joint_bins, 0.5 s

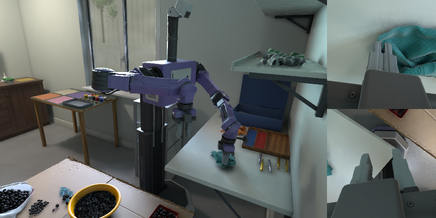R joints 146 80 34 131 -53 -101 111, 380 -306 251, 0 0 -100, -54 -84 0, 33. L joints 58 -9 107 53 -91 -111 -51, 498 -84 57, -5 6 -100, -57 82 8, 3. Torso joints 832. Base. Camera 842 -967 651, -62 71 -33, 75 67 2

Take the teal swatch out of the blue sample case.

128 128 128 128 128 128 128 89 132 105 122 83 117 159 100 0 128 128 128 128
